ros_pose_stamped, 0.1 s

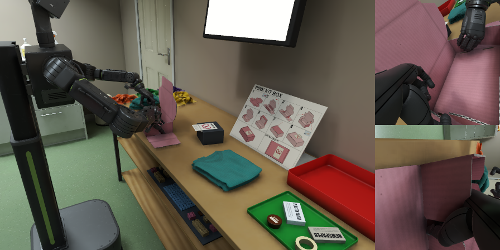R 521 -106 778, 65 -3 -76, -12 98 -14, 0, tips 16 32 103, 18 41 105, 3 38 104, -10 36 100, -22 38 91. L 524 110 851, -4 -16 -99, -61 78 -10, 32, tips 14 -9 91, 13 -70 92, 5 -37 63, -8 -34 56, -18 -32 50. Base. Camera -6 -1306 1379, 45 80 -40, 87 -49 0
right_pose: {position: {x: 0.5208, y: -0.1056, z: 0.7779}, orientation: {x: -0.078, y: 0.934, z: -0.045, w: 0.346}}
right_gripper: {position: 0.0000}
right_thumb: {thumb_x: 0.0156, thumb_y: 0.0317, thumb_z: 0.1034}
right_index: {index_x: 0.0178, index_y: 0.0413, index_z: 0.1052}
right_middle: {middle_x: 0.0034, middle_y: 0.0384, middle_z: 0.1036}
right_ring: {ring_x: -0.0097, ring_y: 0.0357, ring_z: 0.0996}
right_little: {little_x: -0.0224, little_y: 0.0384, little_z: 0.0909}
left_pose: {position: {x: 0.5237, y: 0.1098, z: 0.8507}, orientation: {x: 0.323, y: -0.943, z: 0.070, w: 0.043}}
left_gripper: {position: 0.0316}
left_thumb: {thumb_x: 0.0141, thumb_y: -0.0092, thumb_z: 0.0914}
left_index: {index_x: 0.0127, index_y: -0.0700, index_z: 0.0919}
left_middle: {middle_x: 0.0050, middle_y: -0.0367, middle_z: 0.0626}
left_ring: {ring_x: -0.0084, ring_y: -0.0337, ring_z: 0.0559}
left_little: {little_x: -0.0182, little_y: -0.0323, little_z: 0.0498}
base: {forward: 0.0000, left: 0.0000, turn_left: 0.000}

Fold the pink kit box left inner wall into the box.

right_pose: {position: {x: 0.5224, y: -0.1092, z: 0.7664}, orientation: {x: -0.078, y: 0.927, z: -0.051, w: 0.363}}
right_thumb: {thumb_x: 0.0199, thumb_y: 0.0726, thumb_z: 0.0743}
right_index: {index_x: 0.0139, index_y: 0.0150, index_z: 0.0888}
right_middle: {middle_x: 0.0047, middle_y: 0.0295, middle_z: 0.0979}
right_ring: {ring_x: -0.0091, ring_y: 0.0339, ring_z: 0.0992}
right_little: {little_x: -0.0228, little_y: 0.0382, little_z: 0.0915}
left_pose: {position: {x: 0.5327, y: 0.1386, z: 0.8559}, orientation: {x: 0.228, y: -0.969, z: 0.090, w: 0.025}}
left_thumb: {thumb_x: 0.0127, thumb_y: -0.0091, thumb_z: 0.0908}
left_index: {index_x: 0.0127, index_y: -0.0701, index_z: 0.0919}
left_middle: {middle_x: 0.0048, middle_y: -0.0368, middle_z: 0.0623}
left_ring: {ring_x: -0.0084, ring_y: -0.0337, ring_z: 0.0560}
left_little: {little_x: -0.0180, little_y: -0.0323, little_z: 0.0497}
